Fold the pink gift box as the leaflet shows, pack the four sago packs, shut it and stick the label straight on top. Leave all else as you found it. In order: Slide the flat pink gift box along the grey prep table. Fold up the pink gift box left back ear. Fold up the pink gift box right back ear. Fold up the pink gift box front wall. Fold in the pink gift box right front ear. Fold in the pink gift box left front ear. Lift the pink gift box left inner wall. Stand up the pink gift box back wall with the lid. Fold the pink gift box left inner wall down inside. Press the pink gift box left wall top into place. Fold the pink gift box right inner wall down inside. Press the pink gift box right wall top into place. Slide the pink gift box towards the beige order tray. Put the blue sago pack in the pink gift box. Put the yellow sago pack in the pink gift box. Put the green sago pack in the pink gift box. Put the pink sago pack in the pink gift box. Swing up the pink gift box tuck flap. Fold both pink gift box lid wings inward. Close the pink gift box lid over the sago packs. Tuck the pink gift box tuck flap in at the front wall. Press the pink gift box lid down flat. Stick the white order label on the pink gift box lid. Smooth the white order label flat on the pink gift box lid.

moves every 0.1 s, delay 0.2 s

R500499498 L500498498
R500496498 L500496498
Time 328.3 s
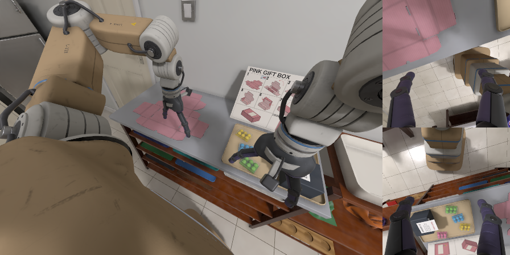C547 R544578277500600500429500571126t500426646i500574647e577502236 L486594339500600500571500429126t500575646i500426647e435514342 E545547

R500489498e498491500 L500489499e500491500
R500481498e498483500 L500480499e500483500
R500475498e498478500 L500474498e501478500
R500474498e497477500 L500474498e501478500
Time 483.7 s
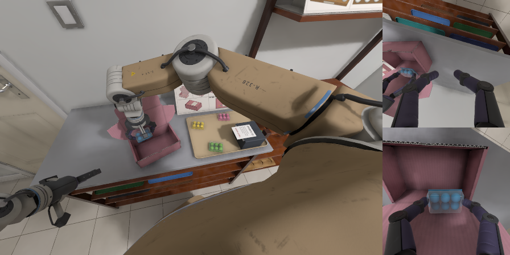C552 R446620331485598515415495448067t500456646i500540647e507532313 L414611281497582557411524461030t500523646i500477647e373537212 E468552

R504498500
R504499500
hold
hold
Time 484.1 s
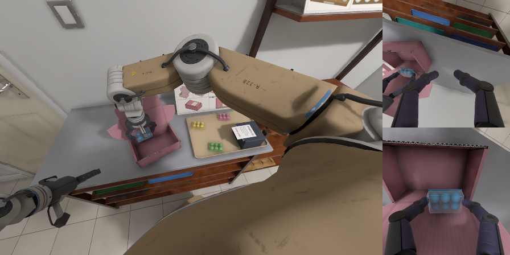C552 R447620332485598515415495448067t500456646i500540647e508532314 L414612281497582557411524461030t500523646i500477647e373537212 E468552

hold
R503515500
R504531501
R504536502
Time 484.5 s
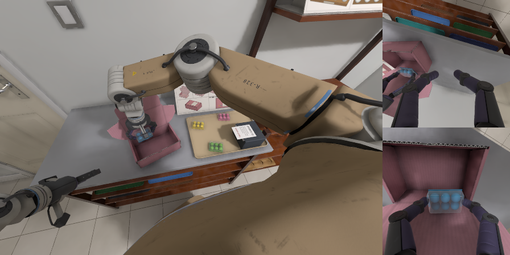C552 R447625332485598515415495448067t500456646i500540647e508534314 L414612281497582557411524461030t500523646i500477647e373537212 E468552

R503533502
R502527500
R502520499t500509499i500486498
R502510499t500503500i500495500
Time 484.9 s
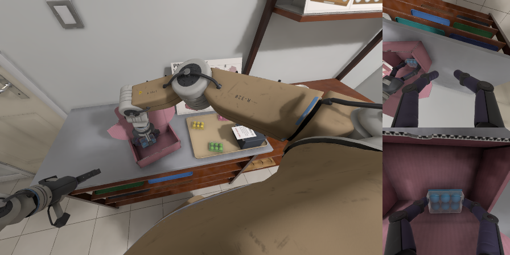C552 R448639333485598515415495448067t500456646i500540647e506545310 L414611281497582557411524461030t500523646i500477647e373537212 E468552

R502502499t500499500i500501500
Rt500497500i500503500
hold
hold
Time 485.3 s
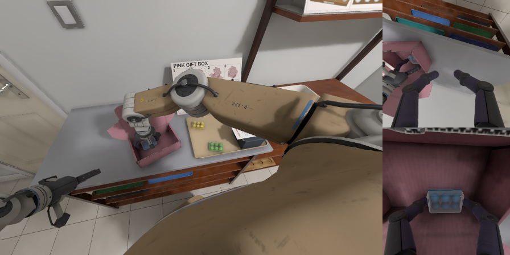C552 R447641333485598515415495448072t500454646i500542647e506547309 L414611281497582557411524461030t500523646i500477647e373537212 E468552

R503498499499500502500t500501500i500503500
R504497500494500510500e523495527
R503494500488500519500t500504500i500499500
R501492498485500523500i500493500
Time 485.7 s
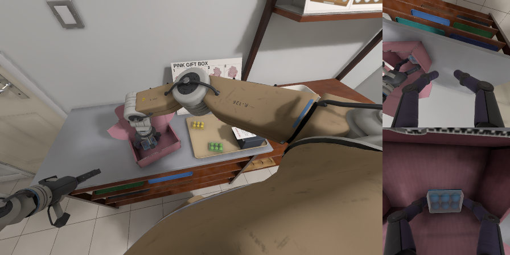C552 R448641333475596510416483449074t500454646i500544647e510546315 L415612281497582557411524461030t500523646i500477647e373537213 E468552

R497489496487500522500i500498500
R496476497492500514500t500505500i500494500
R498463497498499503500t500499500i500503500
R500454498503499495500
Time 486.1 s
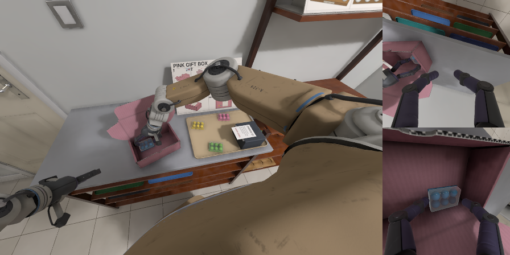C552 R445635331453588496423456454066t500458646i500540647e527547328 L414612280497582557411524461030t500523646i500477647e372537212 E468552

R501453499505500491500e485461493
R501469499t500499500e487472493
R502489499501500497500e492491496
hold
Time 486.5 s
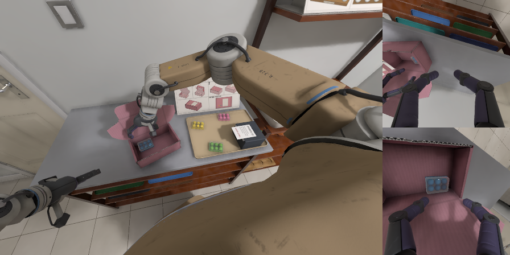C552 R445618331460592500420465451070t500456646i500543647e525533328 L414612281497582557411524461030t500523646i500477647e373537212 E468552

hold
hold
hold
R519499508500506498500t500499500i500502500
R538499517501511496500t500498500i500503500
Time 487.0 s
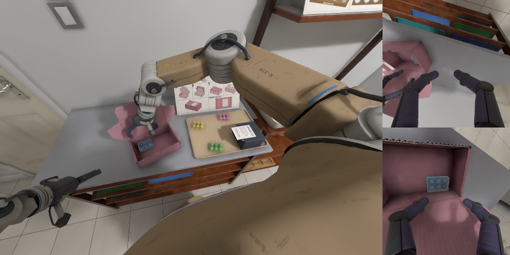C552 R445619331461592501420466451070t500456646i500543647e524533327 L414612281497582557411524461030t500523646i500477647e373537212 E468552

R545499520501512495500
R545500521501513494500t500497500i500502500
R543500520501513494500t500498500e520493507
R544499519501513494500t500498500i500502500
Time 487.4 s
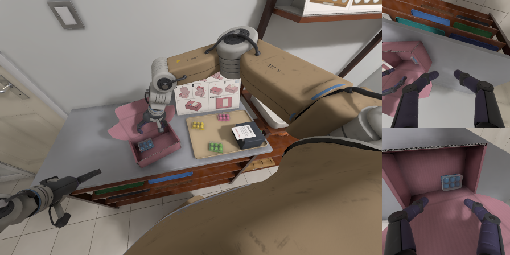C552 R460619339467594507411471464074t500455646i500545647e536532333 L414612281497582557411524461030t500523646i500477647e373537212 E468552

R543499519501512494500
R544500520501512494500t500498500i500503500
R544500520501513494500
R543500520501513494500t500498500i500503500
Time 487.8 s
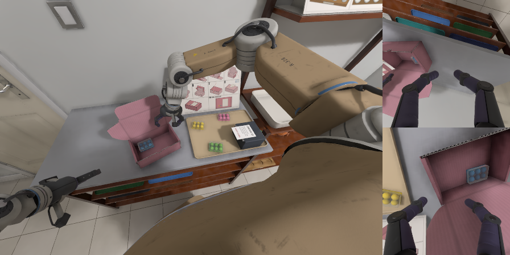C552 R482619349478596515403481484078t500452646i500547647e547529336 L414612281497582557411524461030t500523646i500477647e373537212 E468552

R543500520501513494500t500498500e517497502
R543500520501513494500t500498500i500502500e514495501
R542500519501512494500
R540499518501511494500t500499500
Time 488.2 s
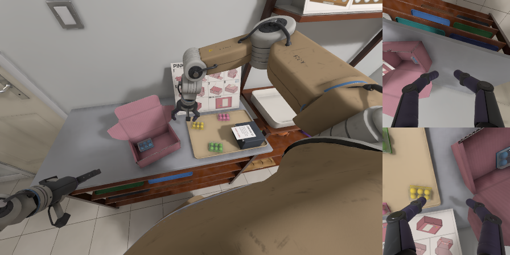C552 R501619359490598520401489504083t500450646i500550647e556527337 L414612281497582557411524461030t500523646i500477647e373537212 E468552

R524499511501507496500
R508499503
hold
hold
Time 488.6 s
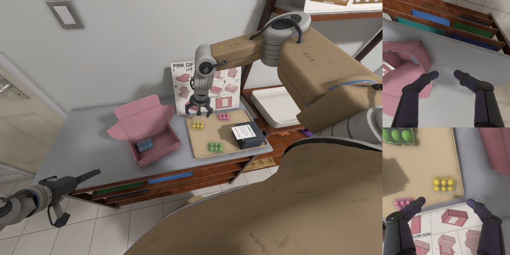C552 R512620364498598521401495514085t500449646i500550647e560527337 L414612281497582557411524461030t500523646i500477647e372537212 E468552

hold
hold
hold
R499499498
hold
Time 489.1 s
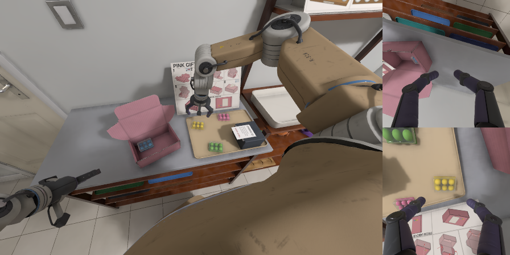C552 R512620364498598521401495514085t500449646i500550647e560527337 L414612281497582557411524461030t500523646i500477647e373537212 E468552

hold
R501498499
hold
R501507500
R502524500500499500500
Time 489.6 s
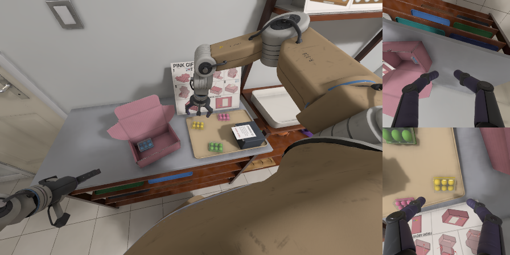C552 R512620364498598521401495514085t500449646i500550647e560527337 L414612281497582557411524461030t500523646i500477647e373537212 E468552

R502534500500498500500t500501500
R502535500500498500500
R502532500501498501500
R501527499
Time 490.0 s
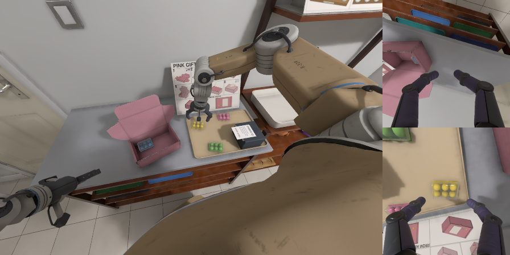C552 R512633364498598521401496512084t500449646i500550647e558536338 L414612281497582557411524461030t500523646i500477647e373537212 E468552

R501517499
R501506499500500500500
hold
hold
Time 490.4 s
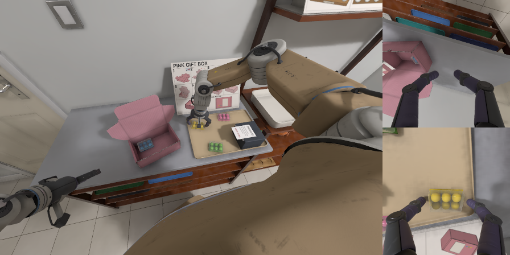C552 R512641364497598521401495511084t500450646i500550647e557541337 L414612281497582557411524461030t500523646i500477647e373537212 E468552

R501499499t500511500i500489500
Re496498500
Rt500510500i500489500
Rt500494500i500500499
Rt500498500i500493499
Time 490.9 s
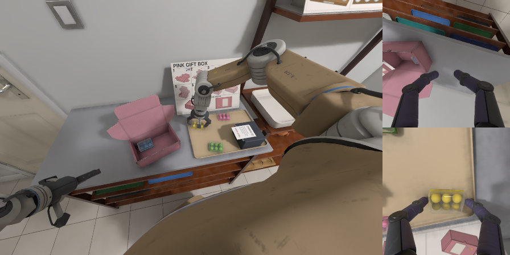C552 R513642365498598521401495511069t500458646i500543647e556540337 L414612281497582557411524461030t500523646i500477647e373537212 E468552

Rt500504499i500487498
Rt500512499i500481498
Ri500484498
Rt500514499i500482498
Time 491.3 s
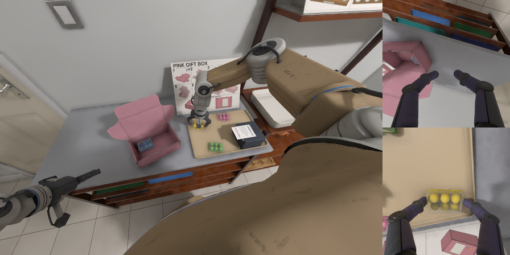C552 R513642364497598521401495511067t500455646i500539646e557540337 L414611281497582557411524461030t500523646i500477647e373537212 E468552

hold
hold
R500475499i500482497
R500452499
R498445497500499500500
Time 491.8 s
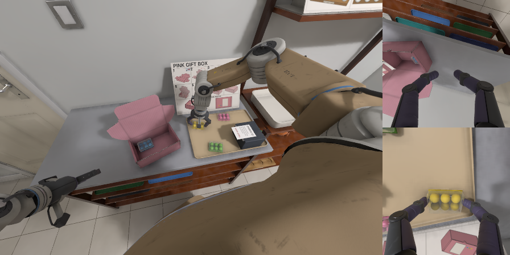C552 R512634364497598521401495511067t500456646i500540647e558538337 L414611281497582557411524461030t500523646i500477647e373537212 E468552

R493450493500498500500
R479466482500493500500e485478497
R466485472500488499500
R460496468500487499500
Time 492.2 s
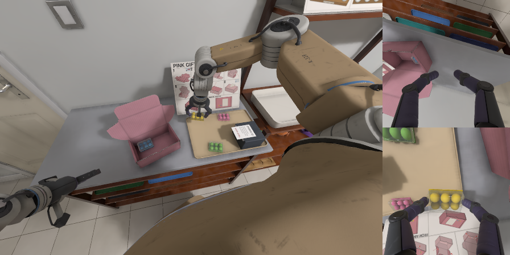C552 R505617359495598522400494503067t500456646i500540647e558526337 L414611281497582557411524461030t500523646i500477647e372537212 E468552

R457500467499487500500
R458502466499486500500
R459502466500486500500
R459501467500486500500e462500487
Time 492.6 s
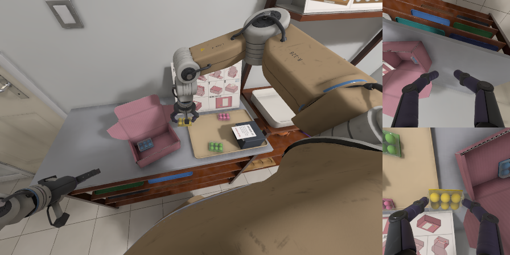C552 R489618347492598520401495485067t500456646i500540647e543526335 L414611281497582557411524461030t500523646i500477647e373537212 E468552

R458501467500486501500
R459501468500486501500
R458501467500486501500
R459501467500486501500
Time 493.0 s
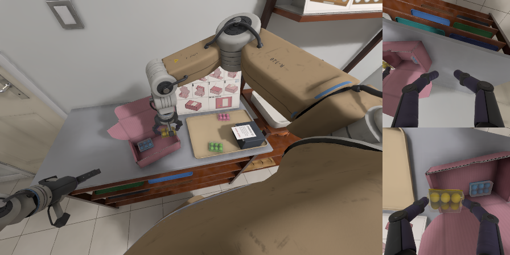C552 R468620331488598517408495462067t500456646i500540647e526527328 L414612281497582557411524461030t500523646i500477647e373537212 E468552

R463501470500487500500
R478500481500492500500
hold
R502499500
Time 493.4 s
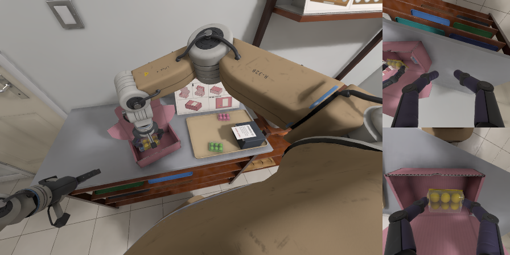C552 R455620321486598515414496448067t500456646i500540647e513529319 L414612281497582557411524461030t500523646i500477647e373537213 E468552

R503499501500500501500
hold
hold
R501498499
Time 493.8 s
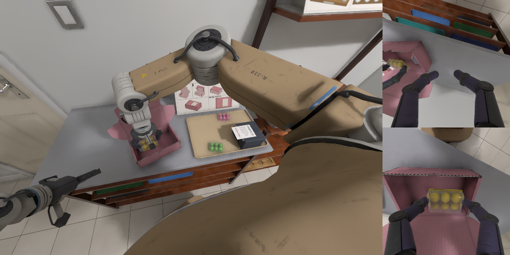C552 R455620321485598515415495448067t500456646i500540647e513529319 L414612281497582557411524461030t500523646i500477647e373537212 E468552

hold
hold
R503498500
hold
R502499500
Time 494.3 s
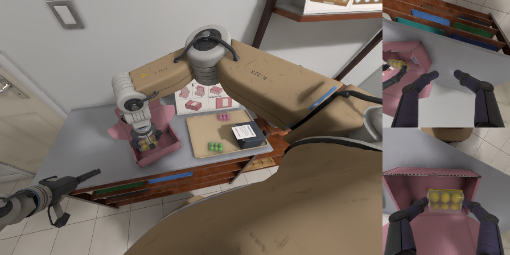C552 R455620321485598515415495448067t500456646i500540647e514529319 L414612281497582557411524461030t500523646i500477647e373537212 E468552

hold
hold
R501515499
R501532499e493519495
R501536499e492523494
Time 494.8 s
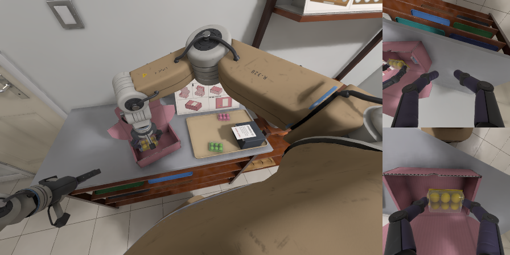C552 R455621321485598515415495448067t500456646i500540647e513531319 L414612281497582557411524461030t500523646i500477647e373537212 E468552

R501531500
R502527499
R502521499t500509499i500486498
R502510499t500503500i500495500
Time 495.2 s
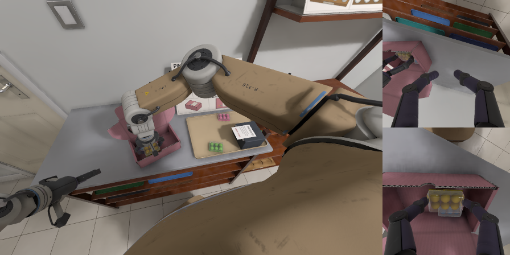C552 R455638321485598515415495448067t500456646i500540647e511541317 L414612281497582557411524461030t500523646i500477647e373537212 E468552

R502502500t500499500i500501500
Rt500497500i500503500
hold
hold
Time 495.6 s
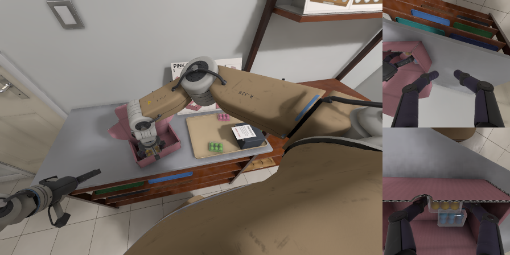C552 R455641321485598515415495448070t500455646i500541647e511543316 L414612281497582557411524461030t500523646i500477647e373537212 E468552

R502498499499500501500t500501500i500503500
R502497500496500507500
R503495501492500514500t500501500i500499500
R503494500489500518500t500502500i500499500
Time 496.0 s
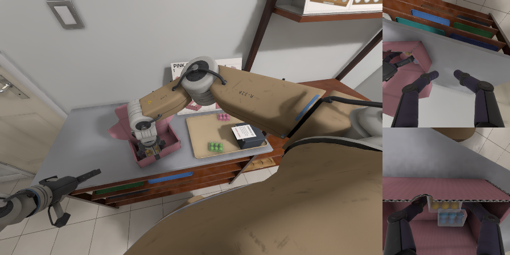C552 R455641320483598514415493448073t500453646i500543647e514543319 L414612281497582557411524461030t500523646i500477647e373537212 E468552

R501494499489500518500t500504500i500497500
R498494498489500519500i500495500
R498491497490500517500t500500499i500499500e533510514
R499476498496499507500t500500499i500501500
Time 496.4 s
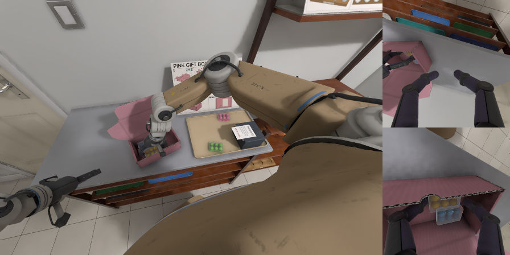C552 R454639320459591500420464452069t500456646i500542647e531547330 L414612281497582557411524461030t500523646i500477647e373537212 E468552

R500461499502499496500t500499500i500503500
R501455499505500491500
R501456499505500491500
R502474499503500494500
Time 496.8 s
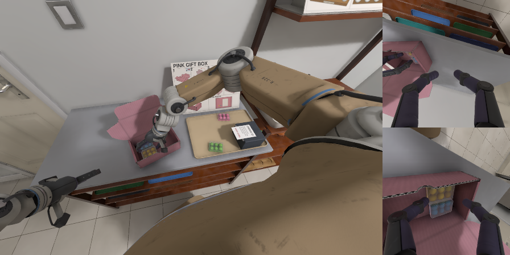C552 R453627320454589497422458453069t500456646i500542647e533537332 L414612281497582557411524461030t500523646i500477647e373537212 E468552

R501490499
R501497500
hold
hold
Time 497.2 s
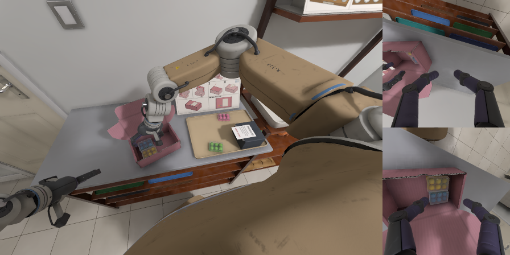C552 R453618320460592500420465451070t500456646i500543647e530531331 L414612281497582557411524461030t500523646i500477647e373537212 E468552

hold
L502499499
R501500500e497496498 Le500500500
Re496495498 Le500499498
R501499499e497496498 L501499500e500498497
